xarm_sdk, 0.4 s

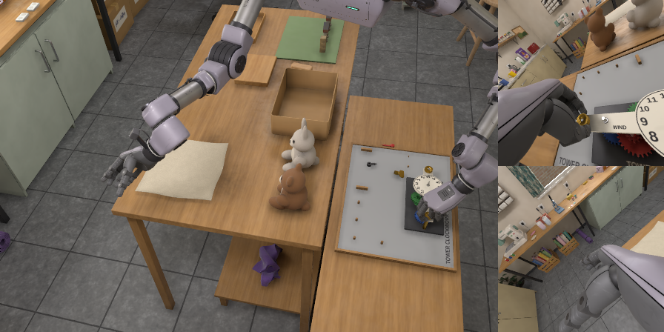R 775 -275 354, 87 -8 -49, -31 -86 -40, 96, tips 15 -12 123, 26 105 124, 5 106 125, -16 106 122, -40 102 103. L 226 436 91, 2 -2 -100, -76 65 -3, 18, tips 15 -31 124, 22 -63 125, 5 -63 125, -12 -43 55, -28 -40 50. Base. Camera 1211 526 1305, -53 -41 -74, -56 83 -6
right.set_servo_cartesian([774.6, -275.5, 354.2, -140.6, -50.6, -52.3])
right.set_gripper_position(850)
right.move_thumb(15.0, -12.1, 123.1)
right.move_index(25.9, 105.4, 124.4)
right.move_middle(5.0, 106.3, 125.3)
right.move_ring(-16.1, 106.2, 121.7)
right.move_little(-39.7, 102.0, 103.2)
left.set_servo_cartesian([226.3, 435.6, 90.6, -178.3, 0.0, -130.4])
left.set_gripper_position(156)
left.move_thumb(15.4, -30.6, 123.7)
left.move_index(21.9, -63.4, 124.9)
left.move_middle(5.0, -63.0, 125.3)
left.move_ring(-11.8, -42.9, 55.3)
left.move_little(-27.8, -40.2, 50.4)
base.move(0.0, 0.0, 0.0)

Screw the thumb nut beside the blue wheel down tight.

right.set_servo_cartesian([774.3, -275.5, 354.0, -140.6, -50.6, -52.2])
right.move_thumb(15.0, -12.0, 123.1)
left.set_servo_cartesian([227.2, 436.3, 90.9, -177.8, 0.0, -175.2])
left.set_gripper_position(23)
left.move_thumb(15.0, -45.4, 118.9)
left.move_index(20.9, -55.5, 122.4)
left.move_middle(5.0, -53.8, 121.6)
left.move_ring(-11.7, -43.0, 55.2)
left.move_little(-27.6, -40.3, 50.3)
base.move(-0.1, 0.0, 0.0)
